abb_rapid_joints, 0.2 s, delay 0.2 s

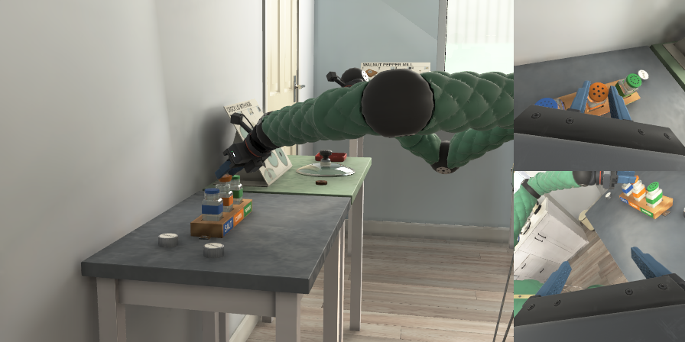R joints 49 39 -36 119 -76 73 -4, 651 -46 1006, -9 87 -49, 91 -13 -39, 110. L joints 97 65 -106 113 -132 36 52, 853 321 895, 76 -28 -59, -35 -94 0, 34. Torso joints 544. Camera 112 1831 1188, 39 -90 -17, -92 -40 -1
T_ROB_R: MoveAbsJ [49.4,39.2,-35.7,119.5,-75.6,72.7,-4.3], vmax, fine, tool0;
T_ROB_R: g_MoveTo 110.0;
T_ROB_L: MoveAbsJ [96.6,65.1,-105.9,113.3,-132.0,35.7,51.5], vmax, fine, tool0;
T_ROB_L: g_MoveTo 33.9;
Set_torso [543.9];

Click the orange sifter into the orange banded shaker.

T_ROB_R: MoveAbsJ [49.4,39.2,-35.7,119.5,-75.6,72.7,-4.2], vmax, fine, tool0;
T_ROB_L: MoveAbsJ [95.3,64.4,-105.5,112.3,-133.3,35.2,52.2], vmax, fine, tool0;
T_ROB_L: g_MoveTo 24.0;
